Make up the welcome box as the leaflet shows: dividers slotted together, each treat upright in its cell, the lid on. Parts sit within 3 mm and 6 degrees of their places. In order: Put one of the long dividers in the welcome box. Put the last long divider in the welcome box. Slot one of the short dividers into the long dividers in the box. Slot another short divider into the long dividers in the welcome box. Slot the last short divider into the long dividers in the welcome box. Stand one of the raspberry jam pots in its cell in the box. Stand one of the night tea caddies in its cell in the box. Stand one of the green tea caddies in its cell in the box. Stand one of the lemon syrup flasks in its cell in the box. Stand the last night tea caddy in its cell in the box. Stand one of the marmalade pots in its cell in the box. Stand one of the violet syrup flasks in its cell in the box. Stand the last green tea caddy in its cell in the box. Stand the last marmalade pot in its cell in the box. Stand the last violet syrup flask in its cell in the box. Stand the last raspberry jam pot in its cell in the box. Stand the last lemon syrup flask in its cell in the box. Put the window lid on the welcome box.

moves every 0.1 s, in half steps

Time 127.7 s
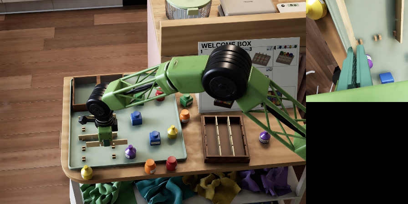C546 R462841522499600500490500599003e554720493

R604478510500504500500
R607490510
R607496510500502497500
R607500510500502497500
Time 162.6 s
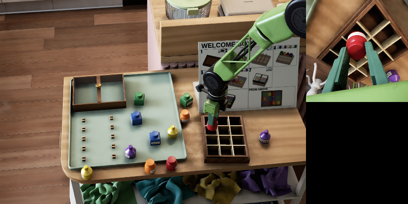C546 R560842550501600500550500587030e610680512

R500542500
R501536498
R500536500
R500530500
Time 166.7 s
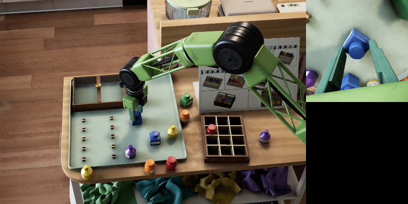C546 R485852568500600500550500587044e566721521

R500500500500500500460
R500500500500500500466
hold
hold
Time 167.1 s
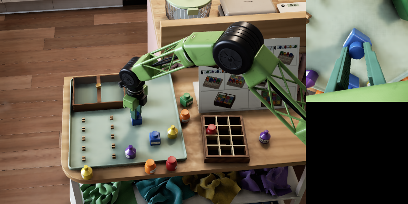C546 R485852568500600500550500587025e566721521

hold
hold
R500464500
R506428499
R530408498500502500500
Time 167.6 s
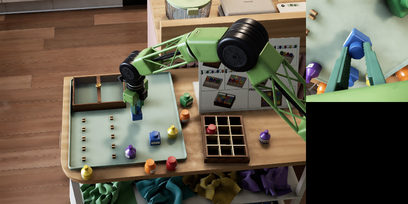C546 R486842568500600500550500587025e569717520

R556420496500504500500
R585442495500508500500
R603464492500508500500
R612484494498508499500
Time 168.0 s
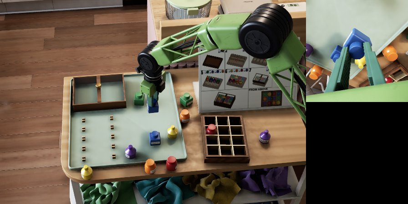C546 R505832567499600500555500584025e582702517

R615492493498510499500
R613496492498510499500
R613498492500510500500
R615500493501510498500
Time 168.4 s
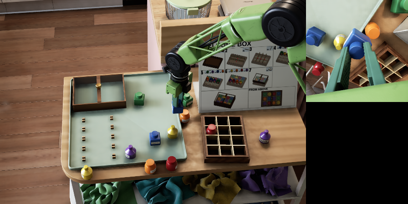C546 R526831565499600500560501580025e597690516

R615502493500508497500
R613504492498508499500
R609506494500510500500
R593516494500508500500
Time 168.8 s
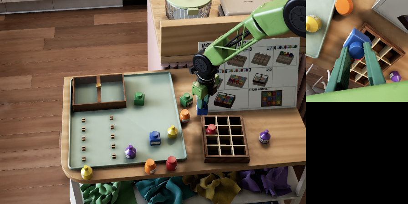C546 R551832564499600500565500576025e610682515

R572524496500506497500
R540518498
hold
R501500498500500500500
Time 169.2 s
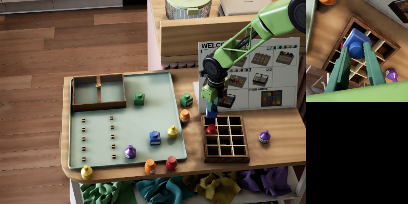C546 R560835563500600500567500574025e614680516

hold
hold
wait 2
R500522500
R498544499500498500500
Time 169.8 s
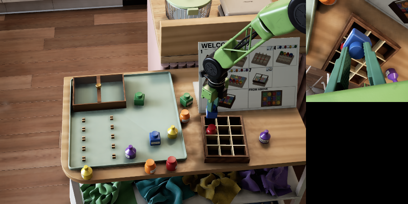C546 R561837563500600500567500574025e613681517

R497552500
R500542500
R500536500
R500536500
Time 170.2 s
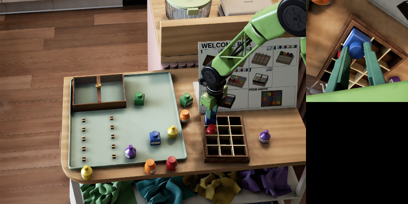C546 R560847563500600500567500575025e608686522

R500530500
R500522500
R500512500
R500506500500500500514
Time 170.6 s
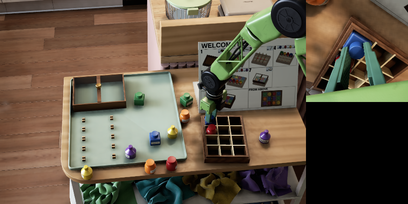C546 R560852563500600500567500575025e605689524

R500500500500500500509
R500500500
hold
hold
hold
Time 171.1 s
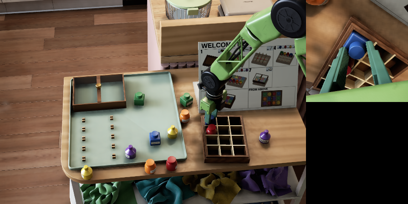C546 R560852563500600500567500575034e605689524

R499468502
R492440504
R465440516
R430462531500500500511
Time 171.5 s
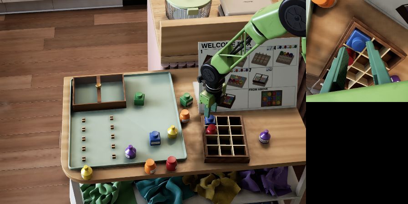C546 R557842564500600500567500575034e608685520

R409484541
R408494542
R407500544
R405502543
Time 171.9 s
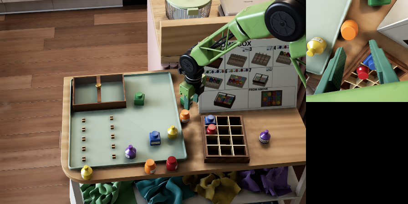C546 R540840572500600500567500575045e599692523

R404500542
R405502543
R405502543
R405502543
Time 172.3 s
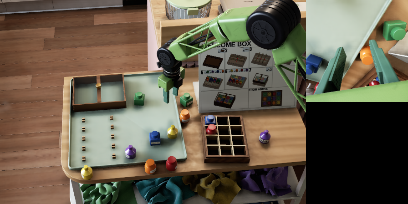C546 R517840582500600500567500575045e588704528

R405502543
R405502543
R408506542
R412512541
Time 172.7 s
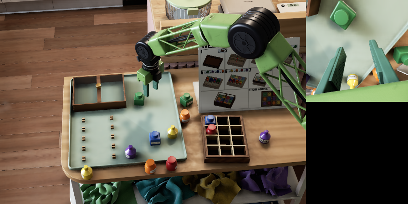C546 R497840592500600500567500575045e577718533

R434522529
R460530519
R483520509
hold
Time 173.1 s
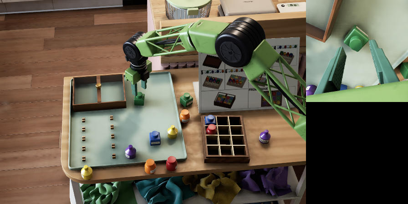C546 R487845596500600500567500575045e570728537

R500500497
hold
R500502500
hold
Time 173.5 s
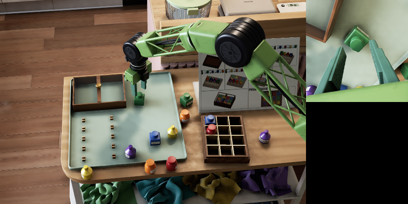C546 R487845596500600500567500575045e570728536

R502498501
hold
hold
hold
R500518500
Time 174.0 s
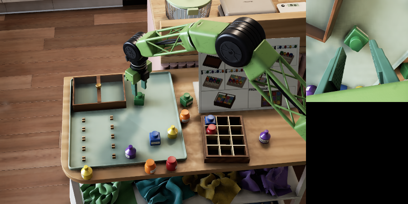C546 R487845596500600500567500575045e570728536

R500532497
R500536497
R500526497
R500514500
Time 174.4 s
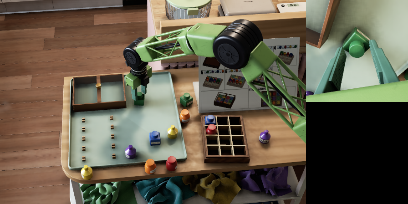C546 R487852596500600500567500575045e569731537

hold
hold
R500500500500500500460
R500500500500500500460
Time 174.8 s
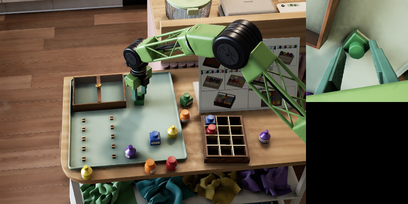C546 R487852596500600500567500575041e569731537

R500500500500500500460
R500500500500500500464
R500500500
hold
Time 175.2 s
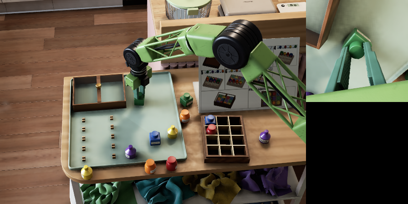C546 R487852596500600500567500575025e569731537

hold
hold
R500468500
R501434498
R514412485
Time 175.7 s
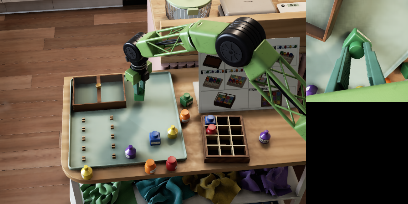C546 R488843595500600500567500575025e570728536

R531418471
R550434453500498500500
R567456438
R573476430498498499500
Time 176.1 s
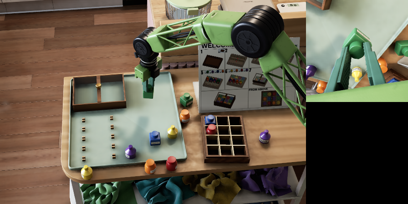C546 R499831584499600501566500575025e580711528

R575486427498496499500
R577496428
R577498428498498499500
R577498428498496499500
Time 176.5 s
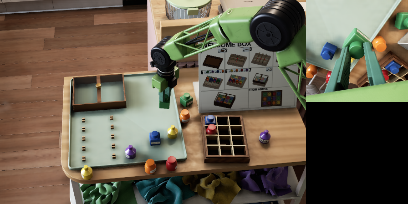C546 R515830569499600500564500577025e590697519

R576500425
R576500425
R577500428498498499500
R577498428498496499500
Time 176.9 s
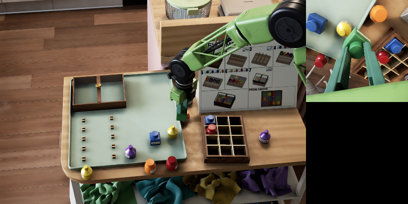C546 R532830553499600500562500578025e600686510

R577498428500496500500
R576500425
R575502427500498497500
R575506427500496497500
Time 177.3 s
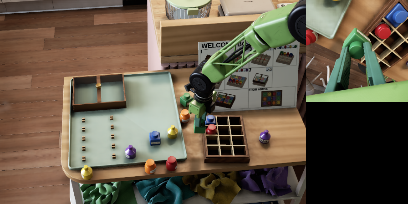C546 R548830537500600500561500579025e609677501

R573510430
R563518443498498499500
R546526457498498499500
R523520477
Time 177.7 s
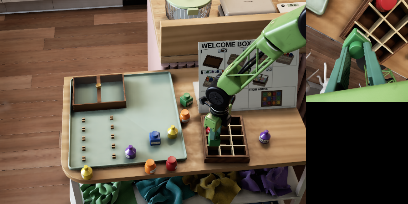C546 R560834526500600500559500581025e613673495

R506506492
hold
R500500500
R500504500
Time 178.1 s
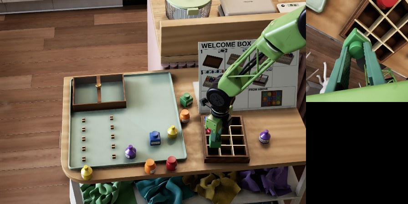C546 R561835525500600500559500581025e613673495

R500522500
R499544502
R499550502
R500542500
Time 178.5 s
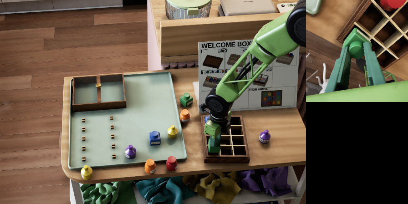C546 R560843525500600500559500580025e608677498

R501536498
R500534500
R500530500
R500524500
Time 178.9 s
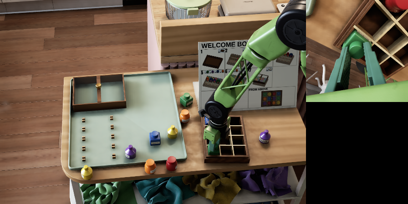C546 R560850525500600500559500580025e602681502

R500512500
R500504500500500500515
R500500500500500500509
hold
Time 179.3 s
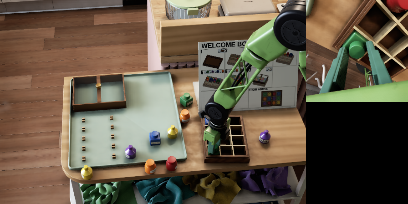C546 R560851525500600500559500581034e601682502

hold
hold
hold
R498466499
R488436499500500500506
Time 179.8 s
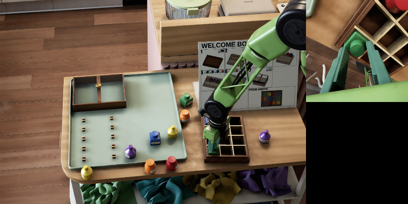C546 R560847525500600500559500580034e602681501

R456436491
R417464486500496500500
R396486480500494500500
R393494477
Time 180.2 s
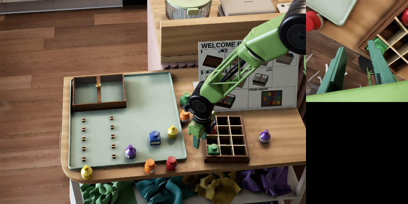C546 R543839522500600500557500582040e602679495

R391500480500496500500
R391502480500494500500
R392502479
R392502479499496502500
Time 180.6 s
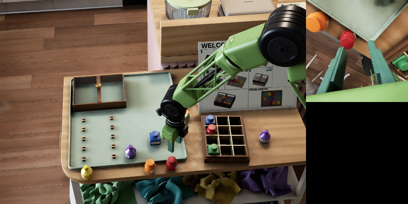C546 R519839518501600500555499584040e589686491

R392500479499496502500
R391500480500494503500
R391502480
R394502480500496500500
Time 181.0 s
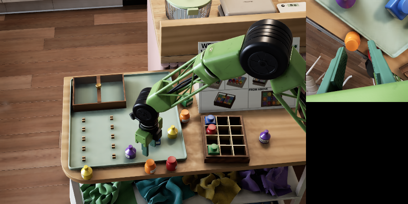C546 R499839514500600500552500585040e577695488

R394500480500496500500
R392500479500494503500
R391502480
R391502480499496502500
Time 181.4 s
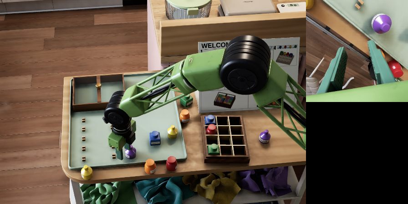C546 R472839509500600500549500587040e564706486

R391502480500496500500
R394502480502494501500
R392508479
R398514481499496502500
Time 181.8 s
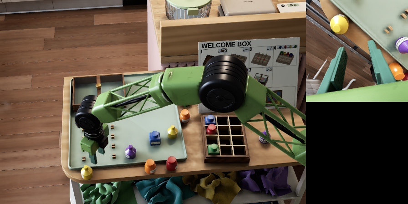C546 R449840505501600500546500589040e551721483

R426526488
R456534491
R482524496
R494510501502498501500
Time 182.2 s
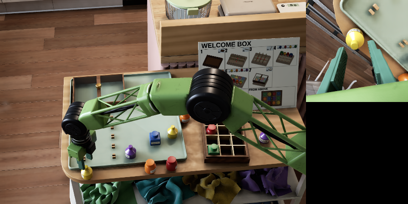C546 R441846503500600500545500589040e543733482

hold
R500500500
hold
hold
R499520494
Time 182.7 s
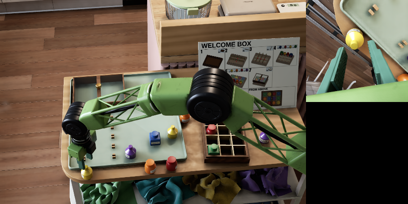C546 R441845503500600500544500590040e543733482

R497538490
R499540492
R501528498
R502514501
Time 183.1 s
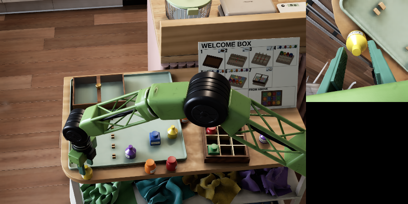C546 R441853502500600500544500590040e541736481

hold
hold
R500498500500500500460
hold
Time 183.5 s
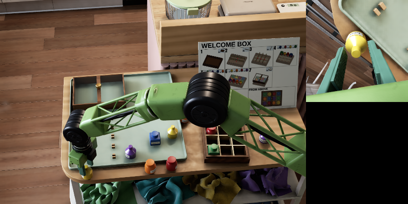C546 R441853502500600500544500590039e541736482

hold
hold
hold
hold
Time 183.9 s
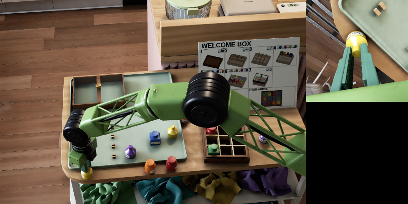C546 R441853502500600500544500590015e541736482

hold
hold
R498464499
R500428500
R508400506
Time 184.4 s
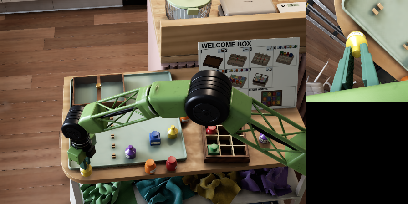C546 R441846502500600500544500590014e543733481

R515404520
R535426546
R558458568
R574484578
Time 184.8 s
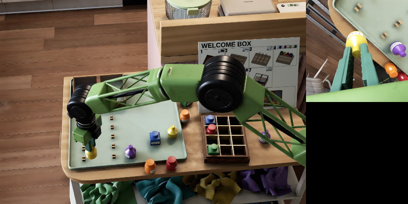C546 R448830511500600500544500590014e551722485

R584494571
R595498557
R602498545
R607498533
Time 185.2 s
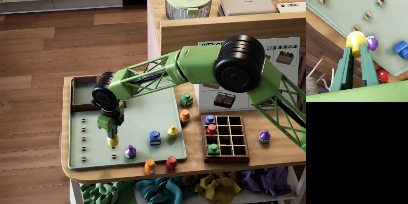C546 R465830523500600500544500590014e564709492

R610498522
R610498518
R612498516
R612500516
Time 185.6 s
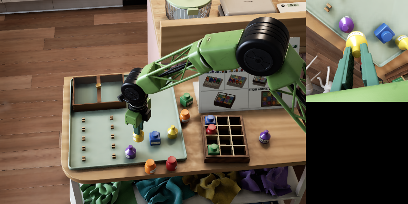C546 R492830528500600500544500590014e578696495

R612498516
R610498515
R610498515
R609498517
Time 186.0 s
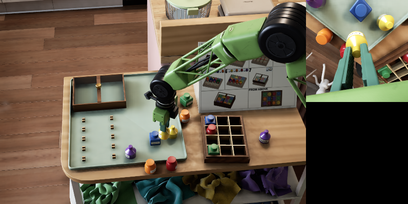C546 R516830531500600500544500590014e592686496

R610498518
R612500516
R612502516
R610504515
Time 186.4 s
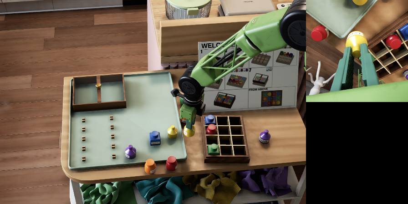C546 R540830535499600500544500590014e605678498

R607510516
R589518514
R567526512
R536520506
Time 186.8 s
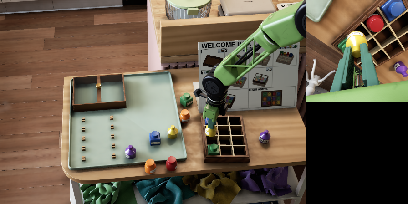C546 R558833538500600500544500590014e613675502

hold
hold
hold
hold
